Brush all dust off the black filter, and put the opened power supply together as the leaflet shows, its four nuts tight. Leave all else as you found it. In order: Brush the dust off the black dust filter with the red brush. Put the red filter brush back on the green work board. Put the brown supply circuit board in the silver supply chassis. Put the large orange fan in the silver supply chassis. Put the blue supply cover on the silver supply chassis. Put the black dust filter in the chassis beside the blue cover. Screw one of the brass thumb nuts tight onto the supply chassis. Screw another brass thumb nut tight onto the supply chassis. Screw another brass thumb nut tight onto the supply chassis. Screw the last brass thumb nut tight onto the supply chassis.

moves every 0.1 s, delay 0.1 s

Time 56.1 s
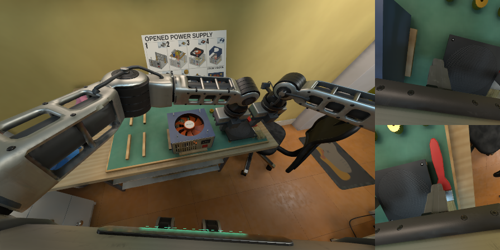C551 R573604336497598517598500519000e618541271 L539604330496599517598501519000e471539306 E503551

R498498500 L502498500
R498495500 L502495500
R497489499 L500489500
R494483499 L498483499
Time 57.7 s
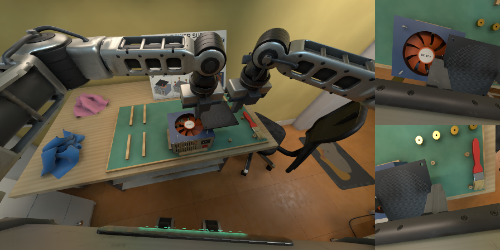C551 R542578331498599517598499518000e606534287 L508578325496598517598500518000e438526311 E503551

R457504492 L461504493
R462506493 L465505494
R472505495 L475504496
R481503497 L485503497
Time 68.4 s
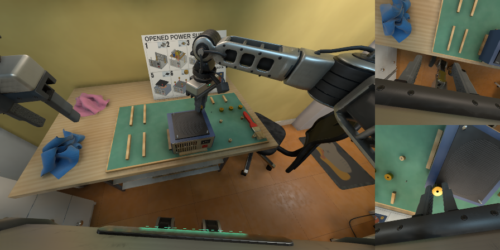C551 R515584339500600499430499428019e577531303 L432550296498599516598499518061e374521255 E503551

R500501500500523499500
R500500500500540500500
R500500500501531500500
R500500500501512500500
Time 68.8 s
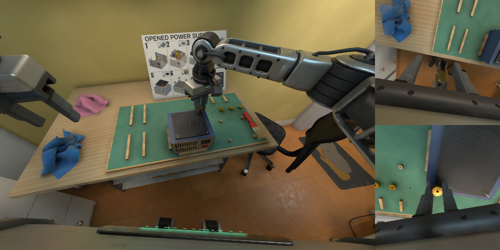C551 R515585339500600499412500453019e577532303 L432550296498599516598500518061e374521255 E503551

R500500500500502500500
hold
hold
R500500500500500500510
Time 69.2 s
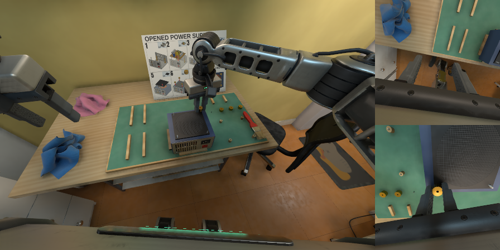C551 R515585339500600500407500463019e577532303 L432550296498599516598500518061e374521255 E503551

R500500500500500500505
hold
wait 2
R501501501
R502502502
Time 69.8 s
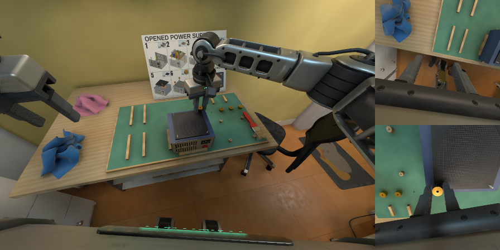C551 R515585339500600500407500463024e577532303 L432550296498599516598500518061e374521255 E503551

R500502507500498500500
R497501513500497500500
R500500514500497500500
R505500512500497500500
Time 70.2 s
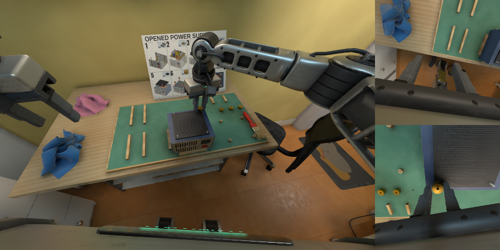C551 R514585342500600500408500460024e575532303 L432550296498599516598499518061e374521255 E503551

R513500510501496500500
R519500507501496499500
R518500497500496499500
R513500488499496499500
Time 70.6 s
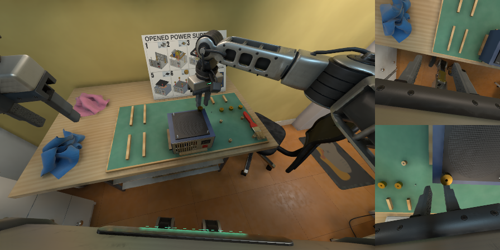C551 R518585346500600500410500456024e576531303 L432550296498599516598499518061e374521255 E503551

R510500482499496500500
R507499483500496500500
R502499486500496500500
R496500489499496500500
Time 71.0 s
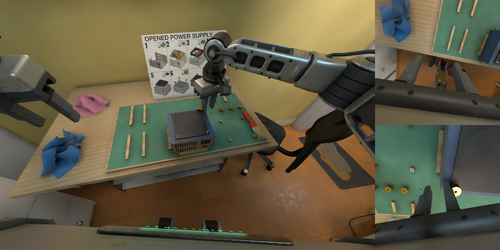C551 R523585341500600500413500451024e583532301 L432550296498599516598500518061e374521255 E503551

R488500490499496500500
R482500492500496500500
R482500501500496500500
R484500512500496501500
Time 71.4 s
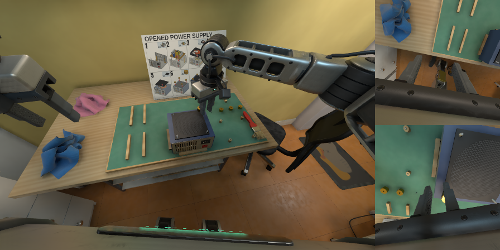C551 R519585337501600500416500446024e581532301 L432550296497599516598500518061e374521255 E503551

R488500518500497500500
R491500516500497500500
R497500513501497500500
R502500512501497500500
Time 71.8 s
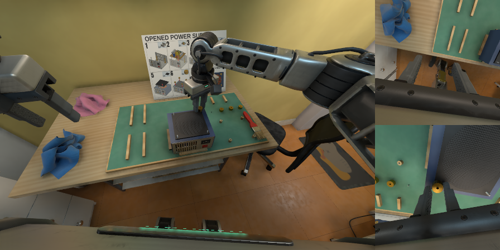C551 R514585342500600499419500442024e574531303 L432550296498599516598500518061e374521255 E503551

R511500512500497500500
R517500511500496500500
R519500502500496500500
R516500491500496499500
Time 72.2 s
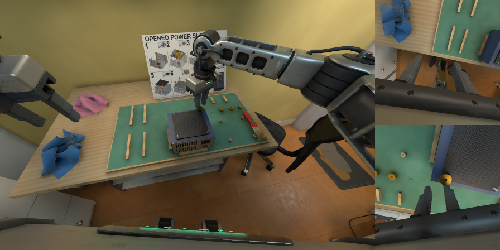C551 R516585346499600500422499438024e574531303 L432550296498599516598499518061e374521255 E503551

R514500485500496499500
R511500484500496500500
R505500486499496500500
R498500488499496500500
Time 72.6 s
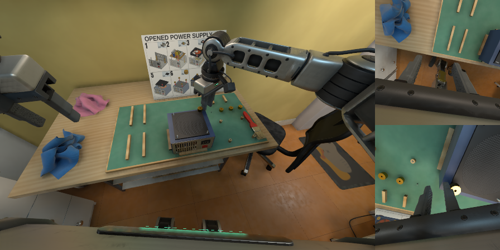C551 R522585343500600501425500434023e582531301 L432550296498599516598499518061e374521255 E503551

R490500487499496500500
R484500488500496500500
R481500497500496500500
R482500506500497501500
